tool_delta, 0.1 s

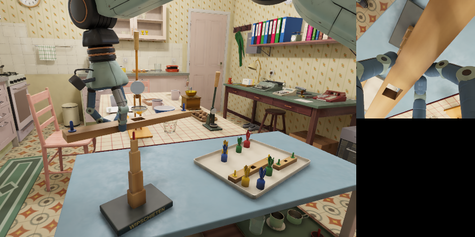R -152 161 491, 11 99 2, -65 6 76, 32, tips 0 -35 146, 11 15 141, -11 15 141. Base. Camera 1177, 0 29 96, 100 -2 0

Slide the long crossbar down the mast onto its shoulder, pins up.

R519488515501499500485t500528488i494479492m508481491 B500500500
